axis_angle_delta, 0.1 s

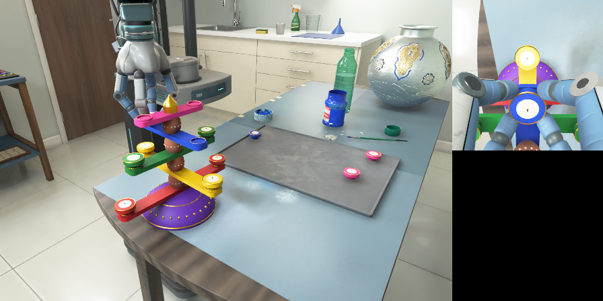R 402 -375 221, 0 0 -100, 71 70 0, 37, tips 0 -28 157, 28 0 157, 0 29 158, -29 0 157. Base. Camera 986 -748 458, -61 66 -45, 73 68 -1

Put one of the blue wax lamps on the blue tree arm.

position: 0.0 0.0 -0.1; gripper: 4.3; thumb: 0.0 -0.4 0.0; index: 0.4 0.0 0.0; middle: 0.0 0.4 0.0; ring: -0.4 0.0 0.0
base: 0.0 0.0 0.0
